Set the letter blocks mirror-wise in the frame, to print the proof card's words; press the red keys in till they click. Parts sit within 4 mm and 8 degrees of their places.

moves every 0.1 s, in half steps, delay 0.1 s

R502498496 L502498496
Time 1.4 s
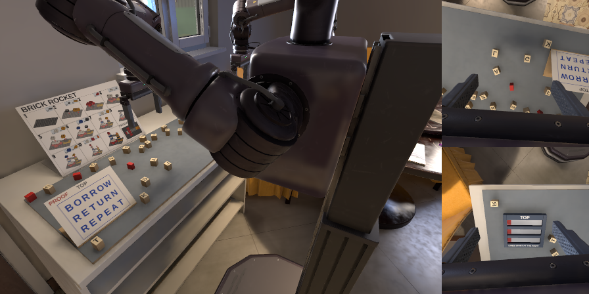C532 R522575512500600500453500412110e586488474 L440576420500600500453500412110e454496346

B500500497
B501500491
B503499482
L502500499 B504499472
B505499463
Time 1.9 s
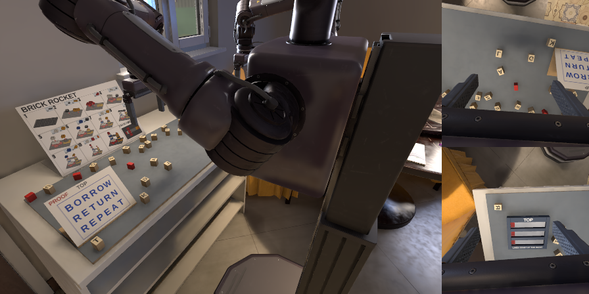C532 R527575513500600500449500414110e588488474 L442576424500600500449500414110e453496349

B505498455
B506498448
B507498441
B509498435
R500498497 B509497430
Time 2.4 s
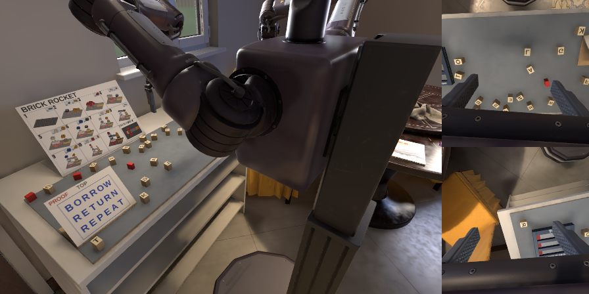C532 R559575519500600500431500427110e611488466 L456576451500600500431500427110e450496377

B509497427
B509497424
B510497421
B510497420
B510497421
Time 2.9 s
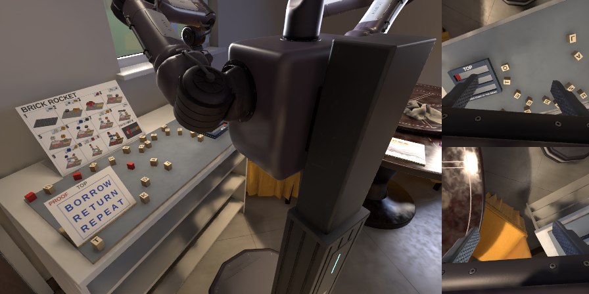C532 R597575516500600500415500448110e631488453 L480576478500600500415500448110e453496404

B510497423
B510497425
B509497428
B508497432
B508498438
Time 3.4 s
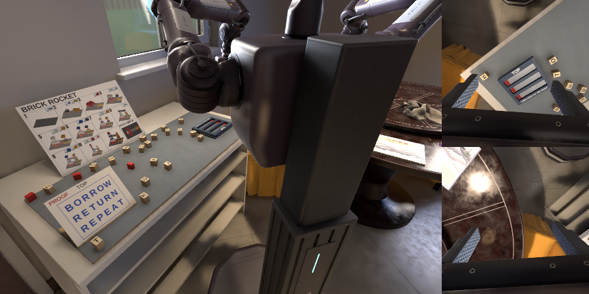C532 R639575500500600500403500477110e653488427 L516576500500600500403500477110e470496441

B507498445
B506498453
B505499461
B504499468
B503499476
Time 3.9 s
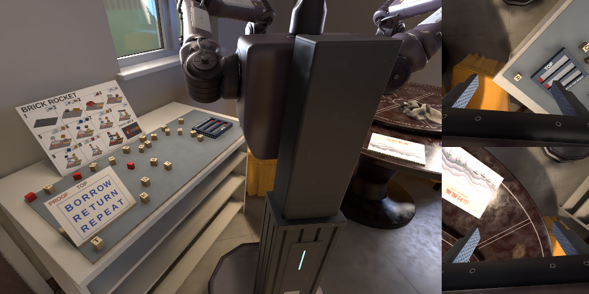C532 R658575486500600500400500493110e660488413 L537576507500600500400500493110e480496455

B502500486
hold
hold
hold
hold
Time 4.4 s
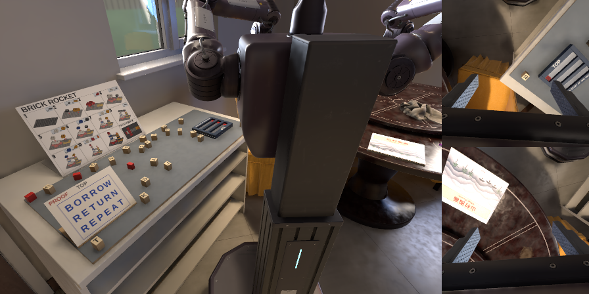C532 R661575483500600500400500497110e661488409 L541576508500600500400500497110e484496459

hold
E503500
E519499
E548498
E583497
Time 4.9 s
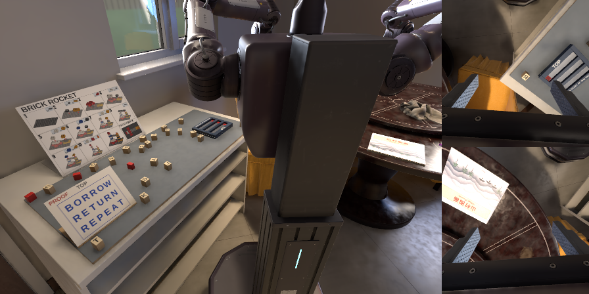C532 R662575483500600500400500497110e661488409 L541576508500600500400500497110e484496459

E612495
E630495
E633494
E622495
E597496
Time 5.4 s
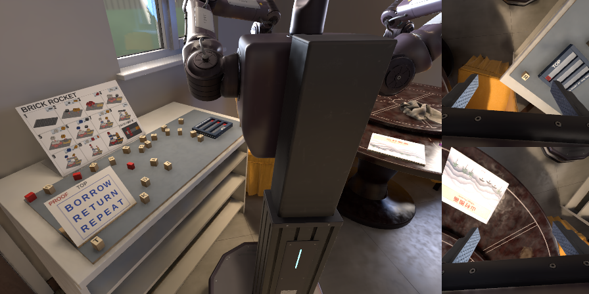C532 R662575483500600500400500497110e661488409 L541576508500600500400500497110e484496459

E562498
hold
hold
hold
hold
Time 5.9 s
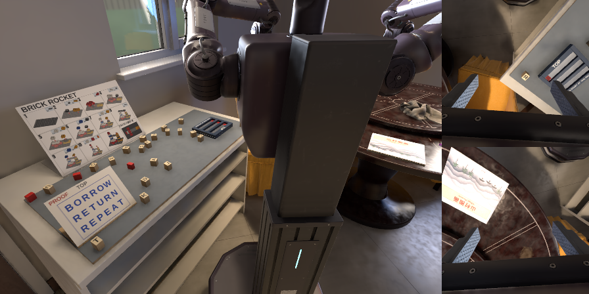C532 R662575483500600500400500497110e661488409 L541576508500600500400500497110e484496459

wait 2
L489516497500502500460e500500500
L476536499500506500460e489502500
L451554499500512500460e466512503
L424568497500520500500
L404576497501530499460
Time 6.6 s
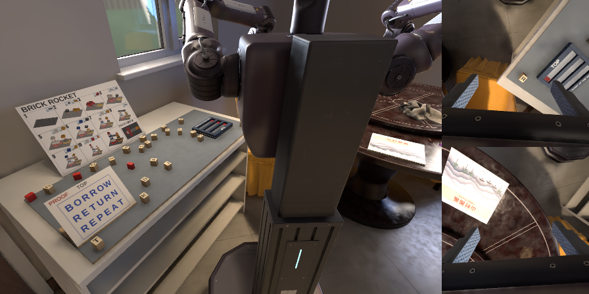C532 R662575483500600500400500497110e661488409 L536583508499600500400499502107e480497459

L394576499501538499460
L393574497500542500460
L394574496500544500500e436540490
L395574497500544500500e431558490
L393574500500544500500e434564487
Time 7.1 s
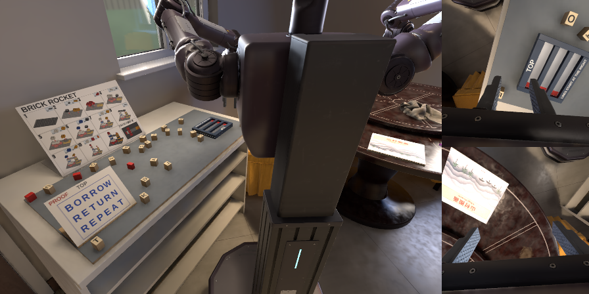C532 R662575483500600500400500497110e661488409 L508604508500600500407500537037e460506457

L390574500500544500500e438564483
L393574497500544500500e442564479
L393560497501544501500e452548475
L393542497501544501500e458540472
L394520499500544500500e462528470
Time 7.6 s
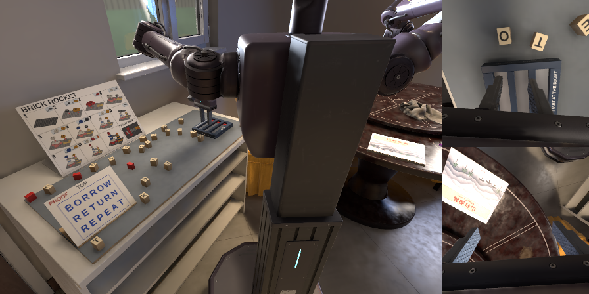C532 R662575483500600500400500497110e661488409 L475626508500600500433500575038e440524449

L394506499500544500500e467520470
L395500500500544500500e473514473
L397498499500544500500e476512473
L400498499501538501500
L407498497501530501500
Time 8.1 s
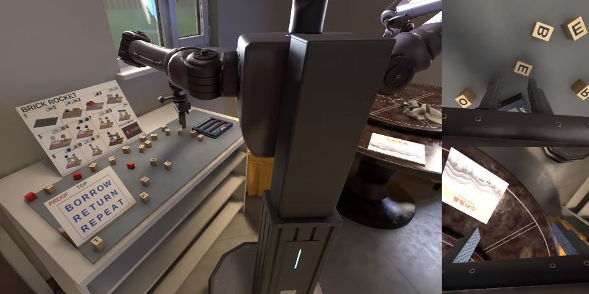C532 R662576483500600500400500497110e661488409 L446628508500600499469501595038e432528441

L432496500500520500500
L459498499500512500500e497516500
L482498499e496516499
R500500497 Le501502501
hold
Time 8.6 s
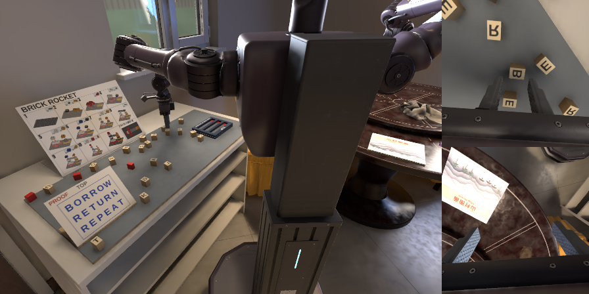C532 R661575483500600500400500497110e662487409 L432627508501600500482500598038e430530439

hold
L497508500500502500500
L496520501
L497526500501502501500
L499528499
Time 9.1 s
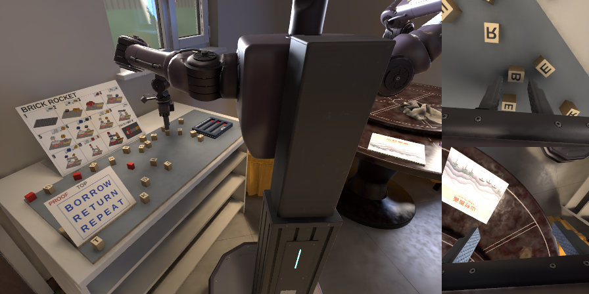C532 R661575483500600500400500497110e661488409 L432630508500600500483500599038e431530440

L499522499
L500514500
L501506499
hold
hold
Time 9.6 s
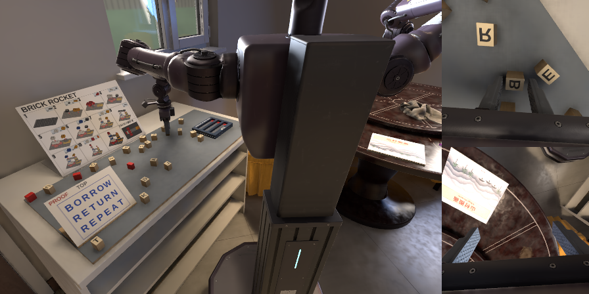C532 R661575483500600500400500497110e661488409 L432635509500600500483500599038e432533441

L500498497500500500462
hold
hold
L501500499
hold
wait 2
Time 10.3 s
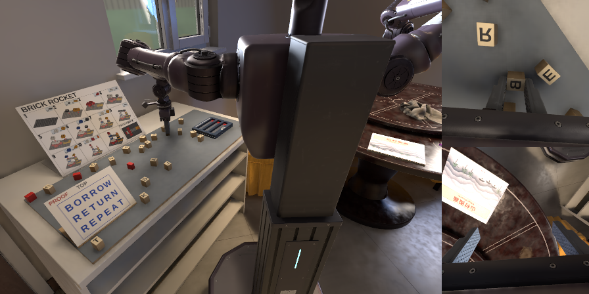C532 R661575483500600500400500497110e661488409 L432635509500600500483500599025e432533441

hold
hold
L500498497
hold
L499496496
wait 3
L501482499
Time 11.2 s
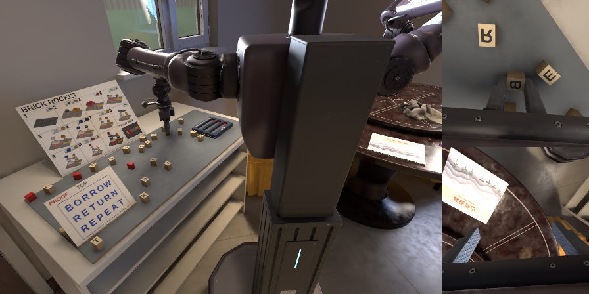C532 R661575483500600500400500497110e661488409 L432635508500600500483500599025e431532441

L501462499
L504446499
L511442497500496500500
L533458496500488500500
L558480496500480500500
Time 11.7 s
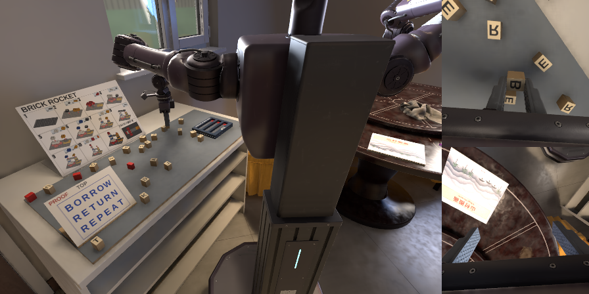C532 R661575483500600500400500497110e661488409 L435623508500600501479499598025e430528438

L583494496500470500500
L600498496499460499500e517498523
L605500494499454499500
L605498494500452500500
L605498494500450500500
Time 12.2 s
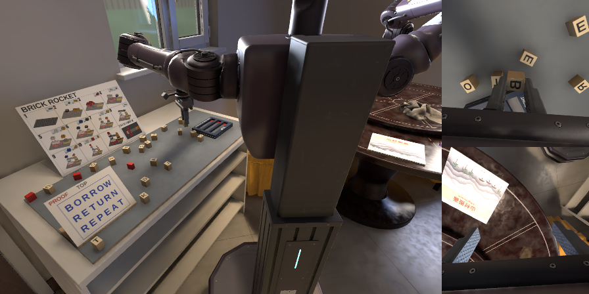C532 R662575483500600500400500497110e661488409 L459622508500600500448500586025e433528442

L605500494500452500500e540490542
L599500494500458500500e544488544
L592498496501464499500e541498538
L566500496500474497500
L540498497499484499500
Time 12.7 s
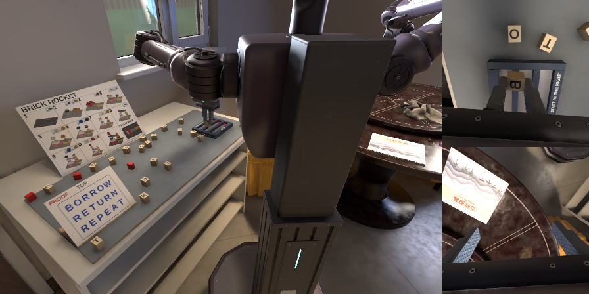C532 R662576483500600500400500497110e661488409 L487622507499600500419500558025e443528453

L517498497e516494513
L503500497501498499500
hold
hold
hold
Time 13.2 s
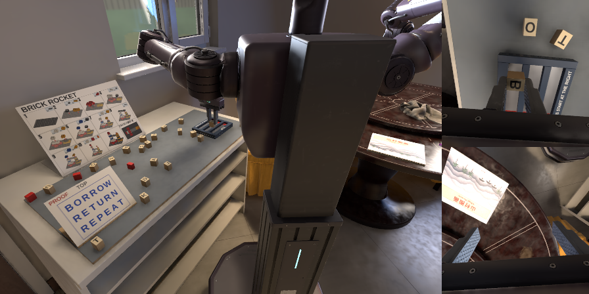C532 R662575483500600500400500497110e661488409 L489622507500600500417500555025e444527454

hold
hold
L497498500
hold
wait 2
L500508494
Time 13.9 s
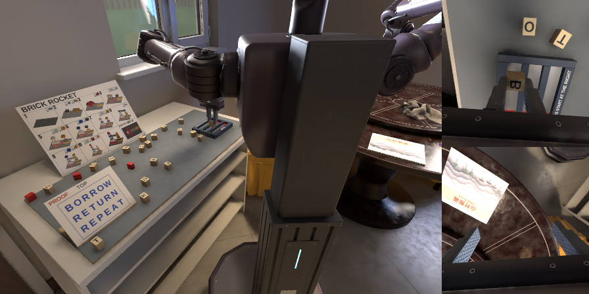C532 R662575483500600500400500497110e661488409 L489622507500600500417500555025e444527454

L500516492499500501500
L499520493
L499518499
L499518499
L499518496
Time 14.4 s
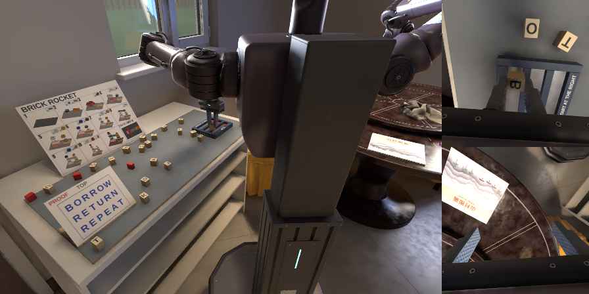C532 R662575483500600500400500497110e661488409 L489627506499600499417500555025e445530455

L499514496
L499508499
hold
L496502499
L496506496
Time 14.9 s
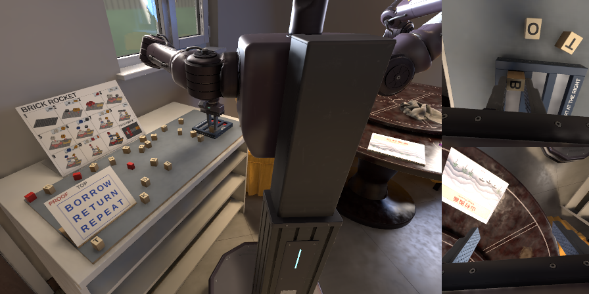C532 R662575483500600500400500497110e661488409 L489630506499600499417500555025e445531455

L497510494
L497510494
L497508494
L496506493500500500500
hold
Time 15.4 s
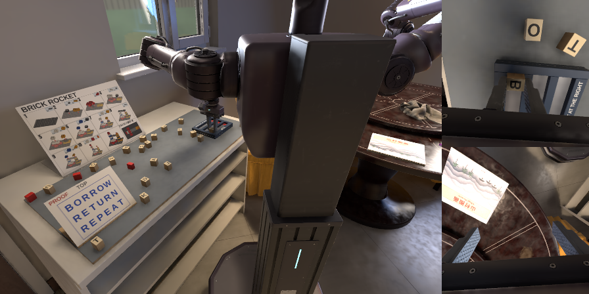C532 R662575483500600500400500497110e661488409 L489632506500600500417500555025e445532454

hold
L497500494499500501510
L497500494499500501506
hold
hold
hold
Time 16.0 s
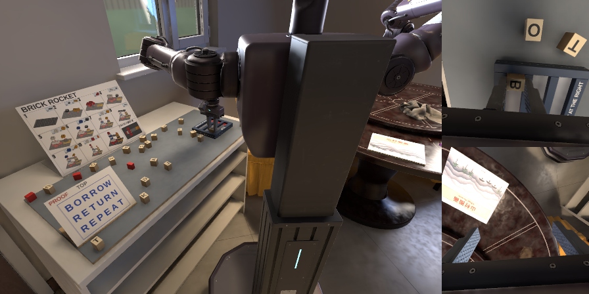C532 R662575483500600500400500497110e661488409 L489632506499600500417499555027e445532454

hold
L499496499
L499484499
L499472499
L499474496500506500500
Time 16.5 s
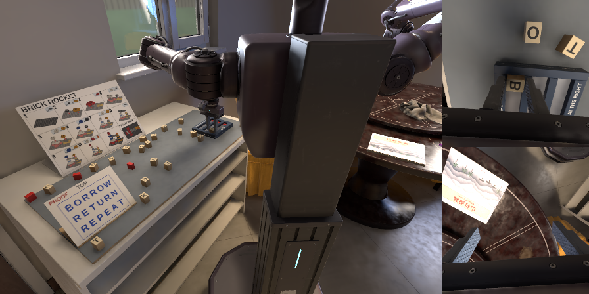C532 R662575483500600500400500497110e661488409 L488631505499600500417499555031e445531454

L496484496500514500507
L490492493501534499500
L486498486500554500500e493486493
L482500479500566500500e490484490
L477498477500572500500e484486484
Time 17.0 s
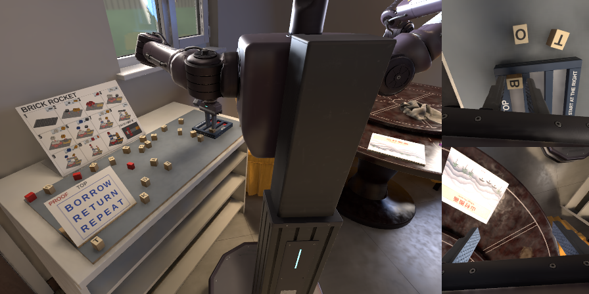C532 R662575483500600500400500497110e661488409 L487628504499600500434500575032e443528452

L470500470500574500500e479488479
L467500468500576500500e479486476
L467498468500576500500e477488475
L470498470500576500500e483488477
L476502476500574500500e484500482
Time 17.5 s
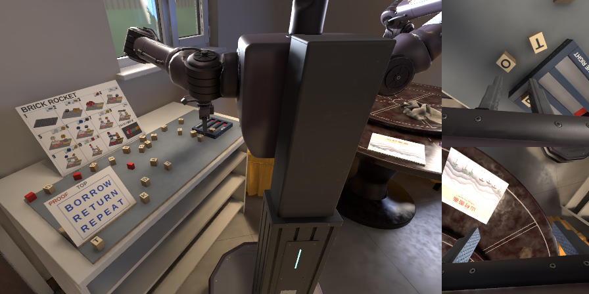C532 R662575483500600500400500497110e661488409 L478627495499600501506499600038e435523444

L482506482500568500500e486514486
L487512487500552500500
L492516492500534500500
L496510496500516500500
hold
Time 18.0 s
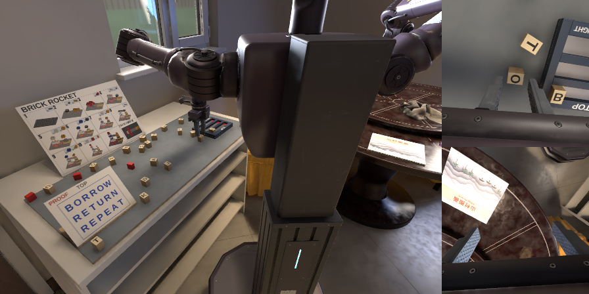C532 R662575483500600500400500497110e661488409 L475630492500600500552500585038e433526442

hold
L503512497
L504524499
L501524499
L501518499499500499500
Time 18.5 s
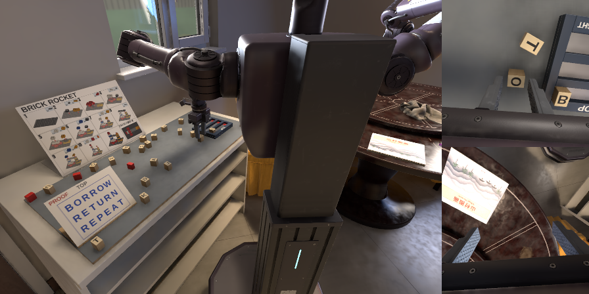C532 R662575483500600500400500497110e661488409 L475634492500600500552500585038e434527443

L500510497e501514504
L500502497500500500500
hold
L500498500500500500462
hold
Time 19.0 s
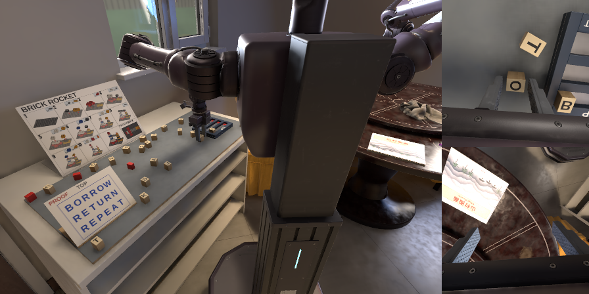C532 R662575483500600500400500497110e661488409 L475636492500600500552500585038e434529443

hold
hold
hold
hold
hold
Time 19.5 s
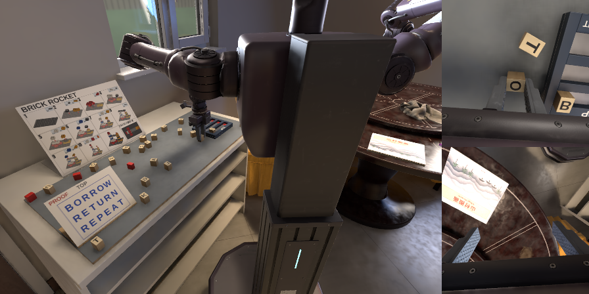C532 R662575483500600500400500497110e661488409 L475636492500600499552501585025e434529444

hold
L500482497
L500462497
L499448499500498500500
L500444500500490500500
L507460507500472500500
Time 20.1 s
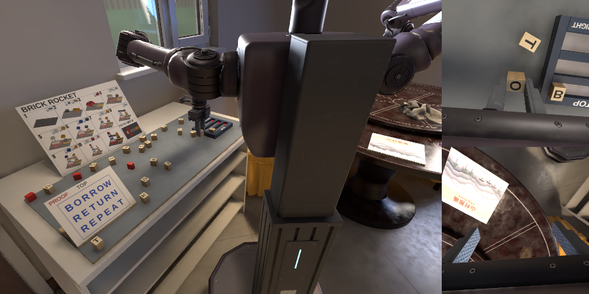C532 R662575483500600500400500497110e661488409 L476626492500600500550500587025e432526441

L513484513500452500500
L521498521500436500500e520504525
L527498530500426500500e527506532
L534498537500424500500e537506540
L537500540500422500500
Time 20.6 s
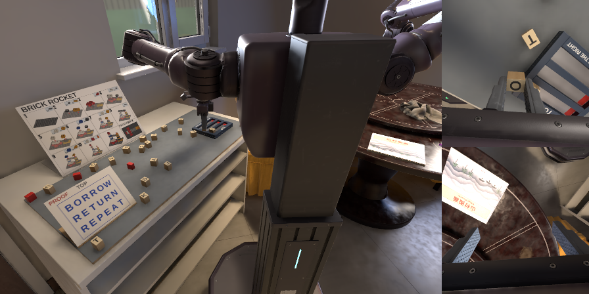C532 R662575483500600500400500497110e661488409 L481624498500600499498501600025e436526445

L537498540501422501500
L534498537500422500500
L530500530501424499500e537508531
L523500523500428500500e535494527
L514504517500446500500e524500518
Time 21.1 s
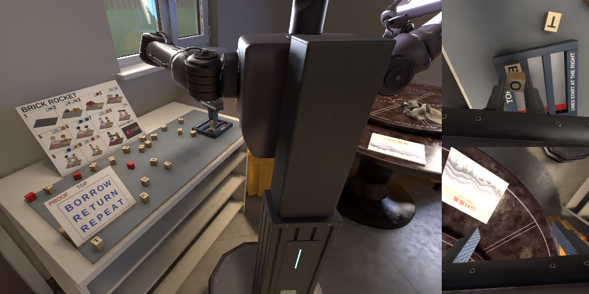C532 R662575483500600500400500497110e661488409 L491624509500600499427500568025e447528456

L508510508501466499500e513510510
L501508501501482499500
L499502499
hold
hold
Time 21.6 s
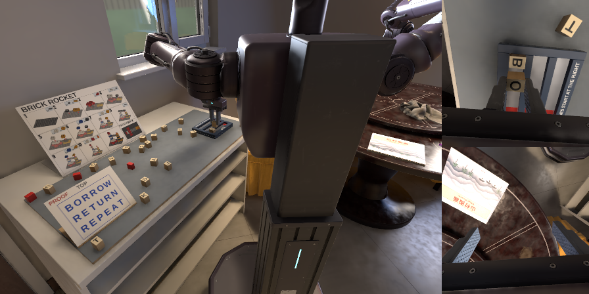C532 R662575483500600500400500497110e661488409 L492625511501600500417501555025e448529457

L499506496500500503500
L496516496
L497520497
L499518499500502500500
L499512496
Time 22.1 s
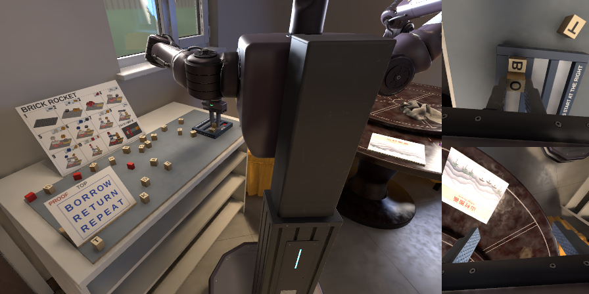C532 R662575483500600500400500497110e661488409 L492629510499600500417500555025e449531458

L499508496
L496504499
L494502500
L497504497
L497510494
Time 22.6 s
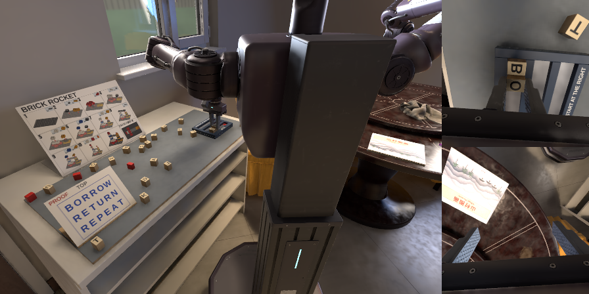C532 R662575483500600500400500497110e661488409 L492631510500600499417500556025e449532458

L497512494
L497510494
hold
hold
hold
L497500494500500500510
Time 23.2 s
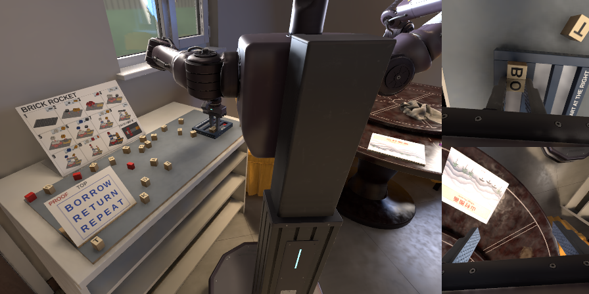C532 R662575483500600500400500497110e661488409 L492633510499600500417500556025e449533458

L497500494500500500506
hold
hold
hold
hold
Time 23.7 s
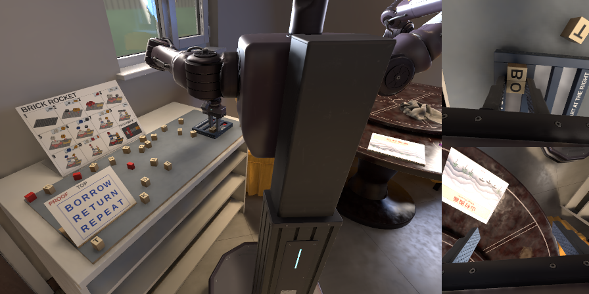C532 R662575483500600500400500497110e661488409 L491633509499600500417500556031e449533457

L500490500
L499474499
L500468500500502500500
L503474500500508500500
L516484507500524500507
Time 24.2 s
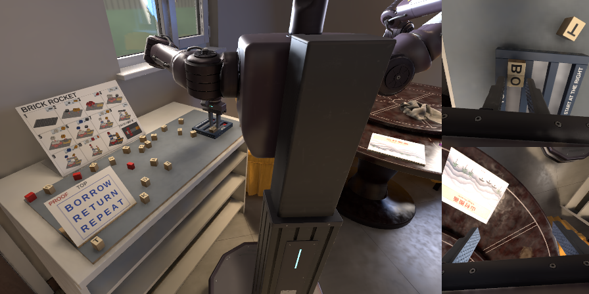C532 R662575483500600500400500497110e661488409 L492628510499600500419499558031e448531457

L531494514500546500500e537486523
L545498523500564500500
L559498531500574500500
L567500535500576500500
L571498537500576500500
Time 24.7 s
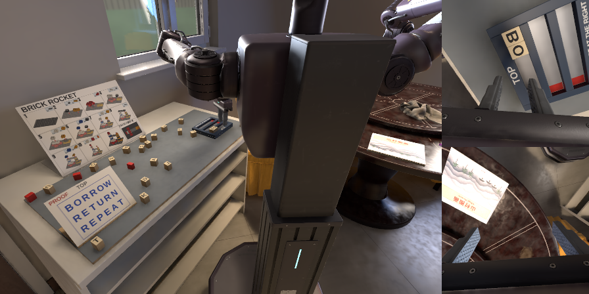C532 R662575483500600500400500497110e661488409 L506627517499600500465500594038e463528465

L571498537500576500500
L571498537501578499500e591494523
L565500534501578499500e589492515
L557502531501574499500e582504511
L545508523501562499500e566518507
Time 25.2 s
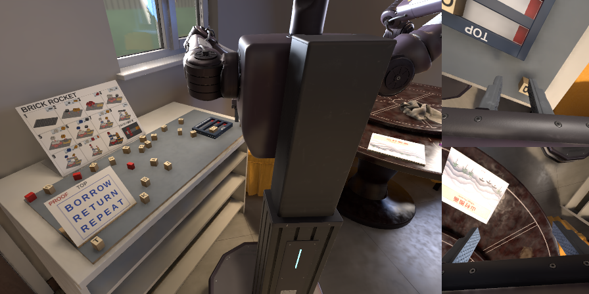C532 R662575483500600500400500497110e661488409 L525628528500600500537500593038e486527470

L528514514501544501500e548526506
L514514506501526501500
hold
L497500497501502499500
hold
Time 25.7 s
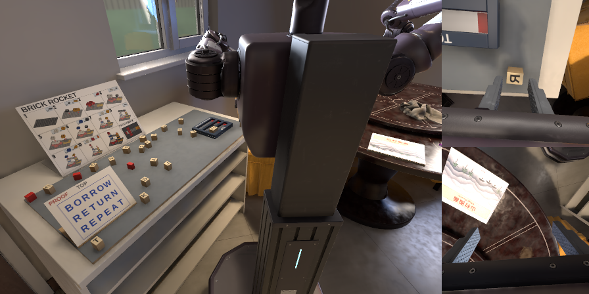C532 R662575483500600500400500497110e661488409 L529630530500600501557500582038e492530471

hold
hold
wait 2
L497498494
hold
L497498497
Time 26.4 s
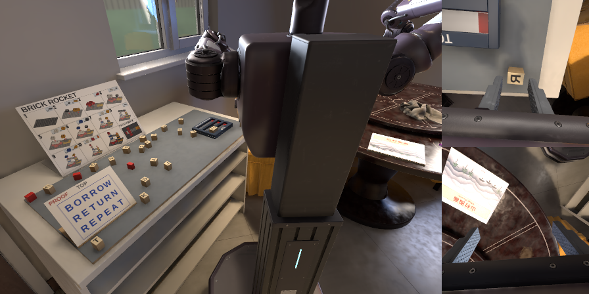C532 R662575483500600500400500497110e661488409 L529630530500600501557499582038e491530471

hold
L499502499
L499512499497502500500
L499522499
L497522497
L497518497e508526500
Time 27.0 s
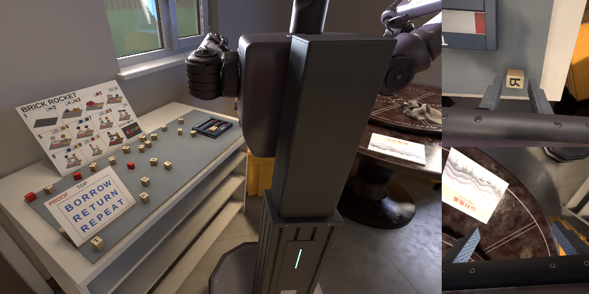C532 R662575483500600500400500497110e661488409 L529634530500600499558501582038e493532471

L497510497e507522501
Le507512499
hold
L499498496500500500462
hold
hold
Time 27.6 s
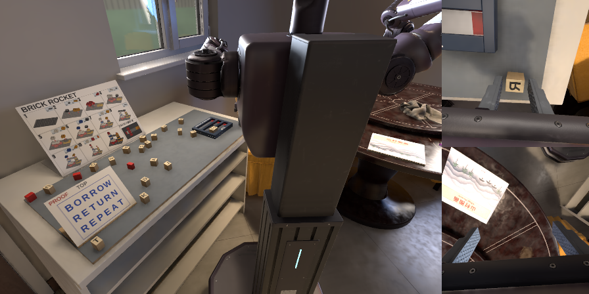C532 R662575483500600500400500497110e661488409 L529636530500600499558501582038e493535471

hold
hold
hold
hold
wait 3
L497482497
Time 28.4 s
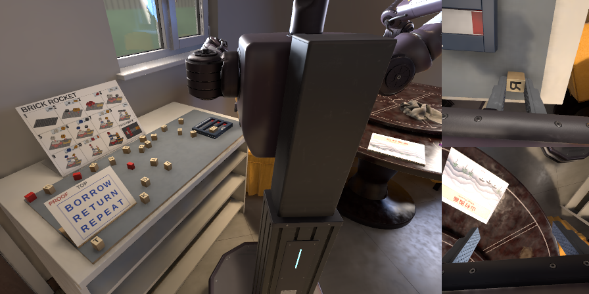C532 R662575483500600500400500497110e661488409 L529636530500600499558501582025e493535471

L497462497
L496446496500496500500
L493442493500490500500
L482460490500470500500
L467484484500450500500
